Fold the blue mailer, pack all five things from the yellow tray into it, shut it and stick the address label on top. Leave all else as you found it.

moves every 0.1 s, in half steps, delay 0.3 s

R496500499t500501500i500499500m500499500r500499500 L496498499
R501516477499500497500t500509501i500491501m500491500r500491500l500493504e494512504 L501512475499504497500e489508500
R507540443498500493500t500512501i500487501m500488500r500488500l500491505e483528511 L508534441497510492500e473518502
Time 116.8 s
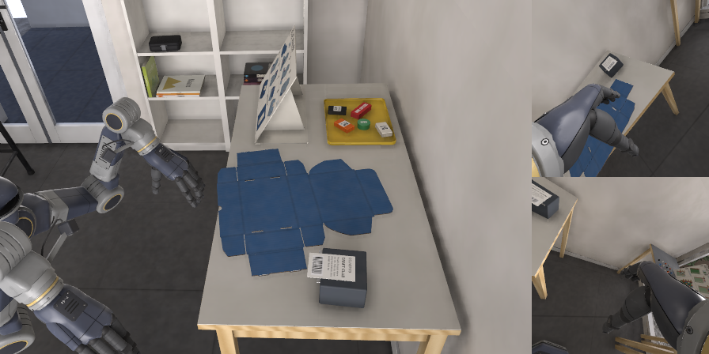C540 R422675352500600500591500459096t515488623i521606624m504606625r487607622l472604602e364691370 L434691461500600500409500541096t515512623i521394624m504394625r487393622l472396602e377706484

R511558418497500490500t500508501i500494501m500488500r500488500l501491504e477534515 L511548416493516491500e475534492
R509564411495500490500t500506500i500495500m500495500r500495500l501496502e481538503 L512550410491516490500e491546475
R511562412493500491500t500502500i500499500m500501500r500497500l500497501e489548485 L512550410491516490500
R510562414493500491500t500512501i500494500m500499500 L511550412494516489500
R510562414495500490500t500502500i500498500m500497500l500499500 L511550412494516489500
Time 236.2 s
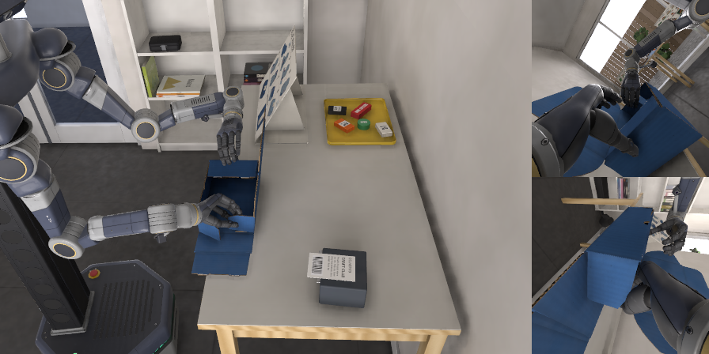C540 R468730474579561497505497600000t514540623i520551626m503552624r487551622l472549609e358723458 L464714524516574435522561576088t515511623i521409626m504407625r487408621l472405607e393703561

L505506503510498496500t499490503i500501500m500499500r500502500l500504500
L503506504510498496500t499486503i500499499m500496499
L502504502508498497500t500484502i500501499m500499499r500499500l501500500
L504506501508498497500t500488501m500503500r500503500l500503500
L504506501508498499500
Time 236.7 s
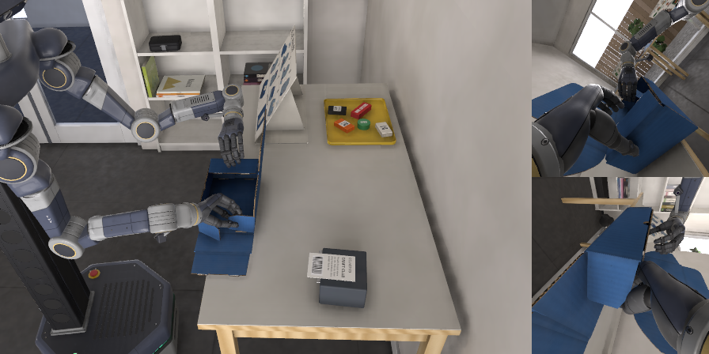C540 R468730474579561497506497600000t514540623i520551626m503552624r487551622l472549609e358723458 L466716525519579442522554581072t516511623i521425626m504424625r487426621l472423609e393703561

L505504503508498499500i500502500l500502500
L505504503508496497500t499496500m500501500r500502500l500502500
L502506502508496497500t499496500i500502500m500501500l500502500
L502506502508498497500m500502500r500502500l500502500
R498510500500500500500 L502506502510498496500t499496500i500502500m500502500r500502500l500502500
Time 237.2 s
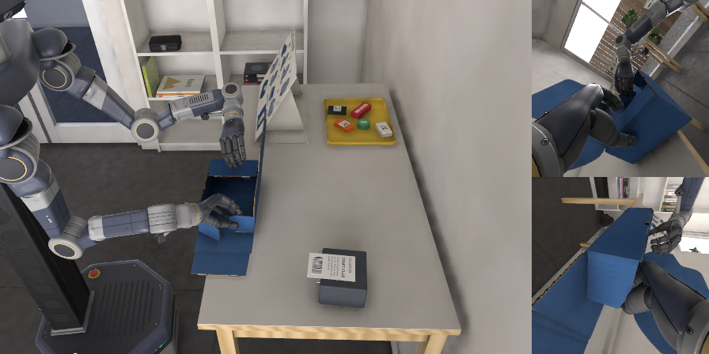C540 R468730474579561497506497600000t514540623i520552626m503552624r487551622l472549609e358723458 L467718526522583448522547585058t516497625i521426625m504423625r487427621l473424609e393703561

L505506503510498496500m500502500r500502500l500502500
L504508501508498499500t500496500i500502500m500502500r500502500l500502500
L505506503508498499500i500503500m500502500r500502500l500502500
L503506504508498497500t500496500i500503500m500503500r500503500l500503500
L503506504508498497500t500495500i500504500m500503500l500503500
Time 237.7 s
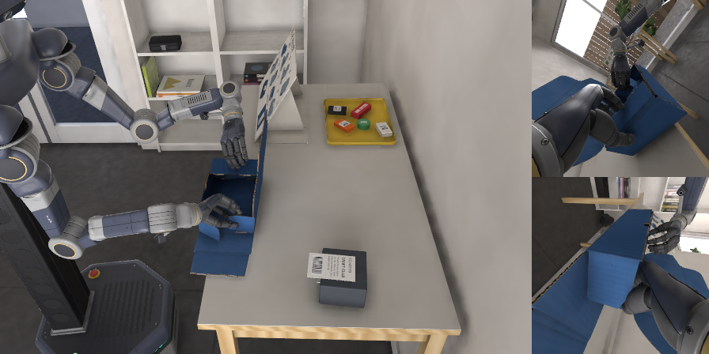C540 R468730474579561497506498600000t514540623i520552626m503552624r487551622l472549609e358723458 L469720527526586456521540589052t515493625i521428625m504425625r487430621l473427609e392703561

L502508502510496496500t499495499m500503500r500503500l500503500
L504508499511496492500t499495499i500504500m500503500r500504500l500504500
L503512495513494481500t499495499i500506499m500505499r500505500l500505500
L503516493516492473500t500494499i500507499m500505499r500505500l500505500
L503524493517490469500m500504500
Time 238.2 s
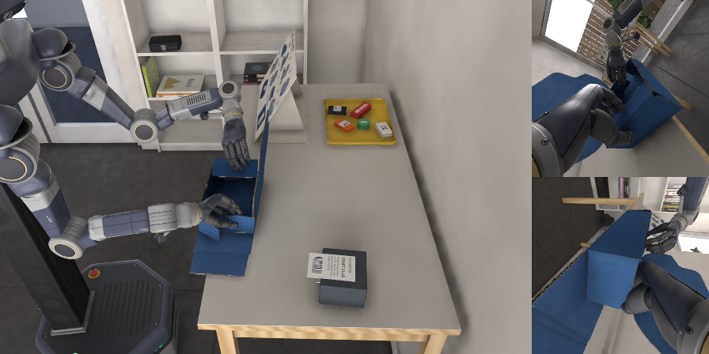C540 R468730474579561497506498600000t514540623i520552626m503552624r487551622l472549609e358723458 L470722529529588463519532593043t516489625i520431625m504429625r487433621l473431609e392704561

L505528493517488469500
Rt504532483i499477489 L505528495517488469500
L506532497514488467500
L508532499514486467500
L508526499513486469500t500495500i500507500m500504500r500503500l500504500
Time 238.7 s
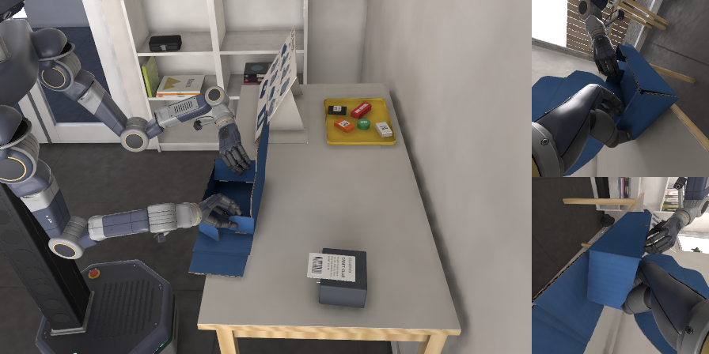C540 R468730474579562496506498600000t514540623i520552626m503552624r487551622l472549609e358723458 L472725528552582478517515597034t516484624i520434625m504436625r487439621l473437609e383711559

L502514500509492480500t499496501i501491501m500493501r500490500l500491500
L500504502503498491500i501488501r500490500
Li501487500m500492500r500490500
Lt500499500i500493499r500495500l500495500
Ri498476488 Lt500499500
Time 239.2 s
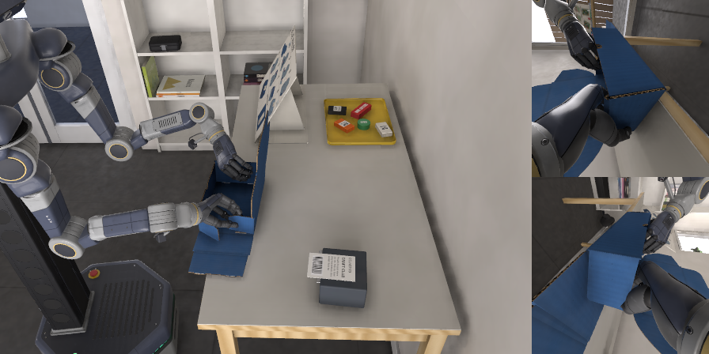C540 R468730474579562496506498600000t514540623i521552626m503552624r487550622l472549609e358723458 L474731527574568494508500600028t515479624i521437625m504436625r487439622l473437610e370718558

R500500500500500500500 L500500500i500499500
Lt500499500i500502500
Li500503500
Li500504500
Lt501499500i500505500
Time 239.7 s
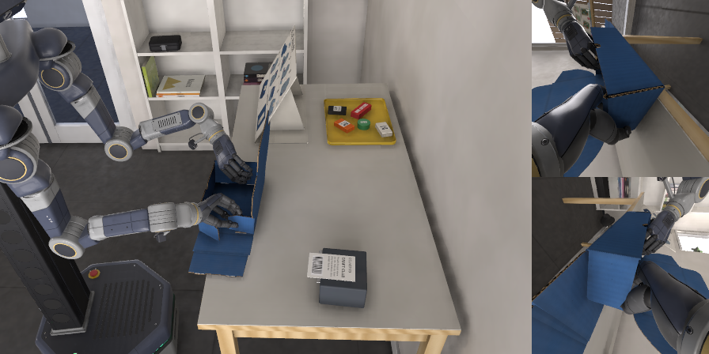C540 R468730474578562496506499600000t514540623i521552626m503551624r487550622l472549609e359723459 L474731528574567493509500600038t515478625i521423625m504428625r487428621l473426610e370718558

Li500505500
Li500505500
Li500505500
hold
hold
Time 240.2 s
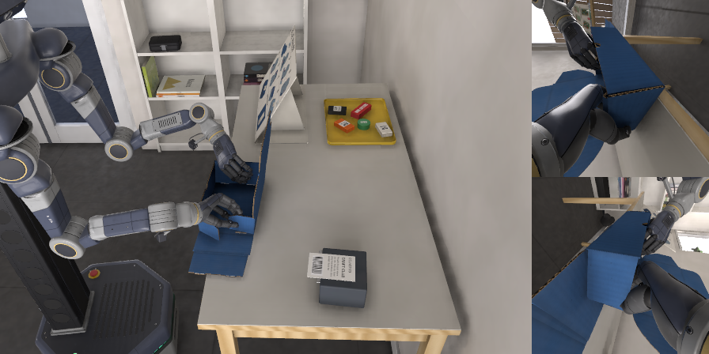C540 R468730474579562496506498600000t514540623i521552626m503551624r487551622l472549609e358723458 L474731528574567493509500600036t515478625i521426625m504428625r487428621l473426610e370718558

R498508498 L498502498
R498516498504498497500 L499504496i500503499
R498518498 Lt500500499
L500504498
Li499502500
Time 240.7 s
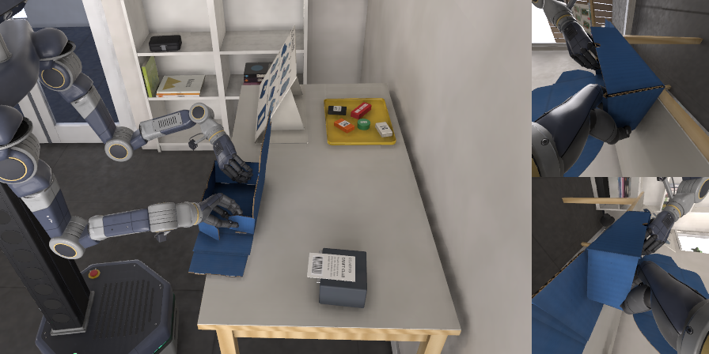C540 R468730474579561496506498600000t514540623i521552626m503551624r487551622l472549609e358723458 L474731528574567493509500600034t515478625i521428626m504428625r487428621l473426610e370718558

hold
Lt500501500i500501500m500502500r500502500l500502500
L500504500i500499500m500511500r500511500l500510500
L503508504t501490499i500506499m500502499r500506500l500506500
L503510506t502476494i500513497m500503498
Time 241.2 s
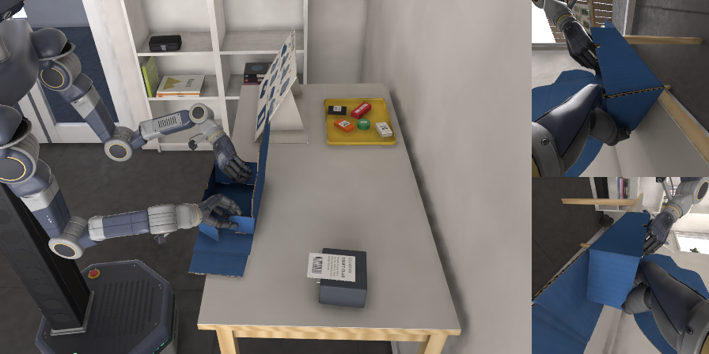C540 R468730474579561498505497600000t514540623i521552626m503552624r487551622l472549609e358723458 L474731527574567493509500600035t515478624i520430625m504428625r487428621l473426610e370718558

L503510508t504466488i500519494m500504497
Rt506532483i498479490m501493496r501495498 L503508504i500516495
L500508500t505474490i499514496m500507499r500504500l500503500
L497506494m500505499r500505500l500505500
L497504494t505478491i499512496m500505499r500506500l500506500
